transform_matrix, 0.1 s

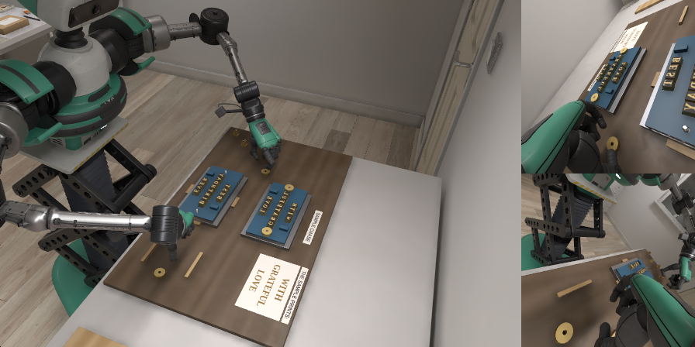R 455 -244 60, 4 7 -100, -49 87 4, 21, tips 16 22 106, 17 72 107, 6 43 74, -10 40 66, -22 39 60. L 530 147 48, 3 -1 -100, -82 57 -3, 21, tips 17 -21 106, 17 -72 108, 6 -44 74, -10 -40 66, -22 -39 59. Base. Camera 859 -797 832, -26 73 -63, 93 36 3
right matrix: -0.872 -0.489 0.039 0.455 -0.485 0.871 0.071 -0.244 -0.068 0.043 -0.997 0.060; gripper: 0.021; thumb: 0.016 0.022 0.106; index: 0.017 0.072 0.107; middle: 0.006 0.043 0.074; ring: -0.010 0.040 0.066; little: -0.022 0.039 0.060
left matrix: -0.571 -0.820 0.029 0.530 -0.821 0.571 -0.015 0.147 -0.004 -0.032 -0.999 0.048; gripper: 0.021; thumb: 0.017 -0.021 0.106; index: 0.017 -0.072 0.108; middle: 0.006 -0.044 0.074; ring: -0.010 -0.040 0.066; little: -0.022 -0.039 0.059
base: 0.000 0.000 0.000

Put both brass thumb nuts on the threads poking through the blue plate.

right matrix: -0.753 -0.658 -0.013 0.446 -0.658 0.752 0.031 -0.285 -0.011 0.032 -0.999 0.047; thumb: 0.016 0.022 0.107; middle: 0.006 0.044 0.074; little: -0.021 0.039 0.060
left matrix: -0.523 -0.852 0.031 0.541 -0.852 0.523 -0.014 0.154 -0.004 -0.033 -0.999 0.036; thumb: 0.017 -0.022 0.107; index: 0.016 -0.072 0.108; ring: -0.010 -0.040 0.065; little: -0.021 -0.039 0.059
